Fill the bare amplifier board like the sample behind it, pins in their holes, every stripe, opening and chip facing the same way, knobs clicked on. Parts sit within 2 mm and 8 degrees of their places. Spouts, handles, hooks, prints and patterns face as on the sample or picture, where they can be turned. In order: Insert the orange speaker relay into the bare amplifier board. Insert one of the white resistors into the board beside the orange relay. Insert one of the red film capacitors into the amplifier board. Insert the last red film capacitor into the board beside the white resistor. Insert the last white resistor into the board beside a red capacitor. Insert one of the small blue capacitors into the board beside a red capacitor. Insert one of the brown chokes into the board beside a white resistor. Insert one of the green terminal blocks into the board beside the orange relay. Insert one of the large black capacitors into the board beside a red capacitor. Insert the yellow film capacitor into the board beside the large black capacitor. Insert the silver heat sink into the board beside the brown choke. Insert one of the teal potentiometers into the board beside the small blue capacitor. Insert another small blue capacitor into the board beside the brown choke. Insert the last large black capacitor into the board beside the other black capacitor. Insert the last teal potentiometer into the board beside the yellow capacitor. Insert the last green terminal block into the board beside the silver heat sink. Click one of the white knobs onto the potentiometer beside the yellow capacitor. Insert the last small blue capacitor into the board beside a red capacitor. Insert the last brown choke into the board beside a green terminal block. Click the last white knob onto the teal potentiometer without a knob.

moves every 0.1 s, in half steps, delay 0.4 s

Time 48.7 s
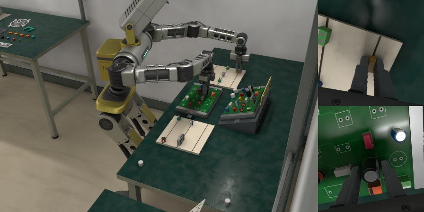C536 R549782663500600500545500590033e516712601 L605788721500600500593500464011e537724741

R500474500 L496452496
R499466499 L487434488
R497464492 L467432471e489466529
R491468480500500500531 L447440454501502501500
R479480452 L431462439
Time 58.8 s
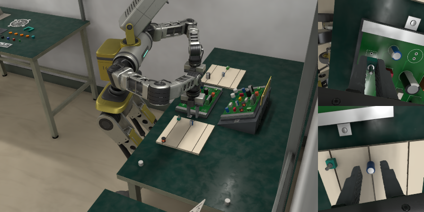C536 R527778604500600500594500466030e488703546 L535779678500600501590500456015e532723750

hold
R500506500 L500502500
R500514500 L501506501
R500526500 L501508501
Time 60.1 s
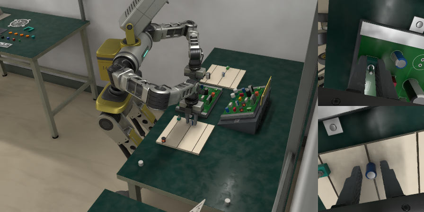C536 R525787601500600500590500456030e487708545 L535785678500600500590500456015e532726750

hold
hold
R500496500 L500496500
R500488500 L500490500
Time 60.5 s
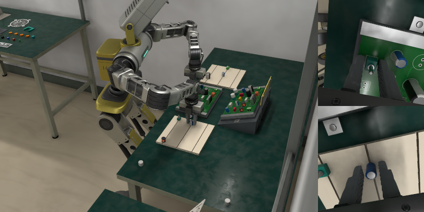C536 R525787601500600500590500456015e487708545 L535785678500600500590500456024e532726750

R500472503e499480501 L500476500
R502454510 L501458501
R505444532 L507450510
R508446561 L515454522
R513462587 L528468540500500500516
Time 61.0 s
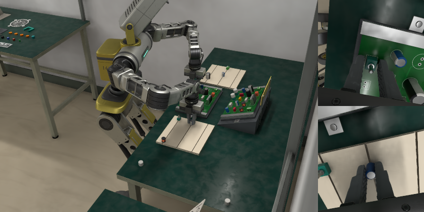C536 R525786601500600500590500456014e487707544 L535784678500600500590500456023e532725750

R517482607 L544486561
R517496616e573496592 L554498574
R517504618e564496595 L555502578
R515512611 L555506578
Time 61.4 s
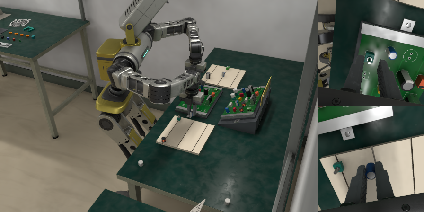C536 R525775608500600500590500456014e490701548 L537775680500600500590500456023e531721752

R513524599 L555514578
R510534573 L548520568500500500500
R507538542 L535524550e481494517
R503530517 L522518529
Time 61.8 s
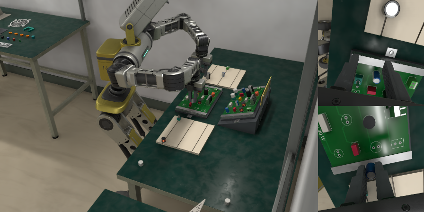C536 R528773629499600499590500456014e505700567 L546773693500600500590500456039e523719763

R502514504 L510508513
R500504500
hold
hold
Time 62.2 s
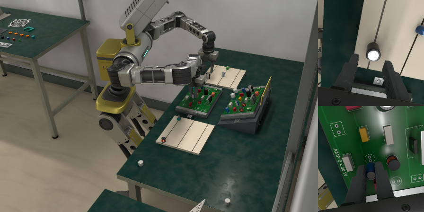C536 R531779648499600499590500456014e512704582 L556776708500600500590500456039e516718769

hold
R500502500 L499504499500496500500
R500506500500498500500 L498508496500492500500
R500508500 L497518494500490500500
R500508500 L497524494500488500500
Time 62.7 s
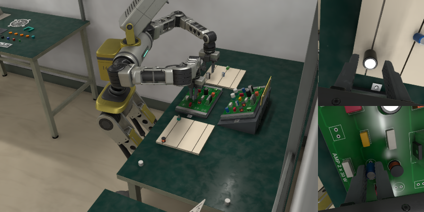C536 R531782649500600500590500456014e513705583 L558778711500600500590500456039e516718769

R500508500 L497526494500490500500
R500508500 L498524496500492500500
L499518499
L500508500
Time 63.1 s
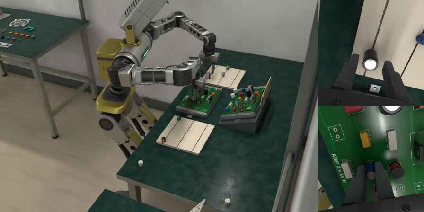C536 R531783649500600500590500456014e513706583 L558780710500600500592500460039e516718769

hold
hold
R500502500500500500510 L500500500500500500461
R500502500500500500508
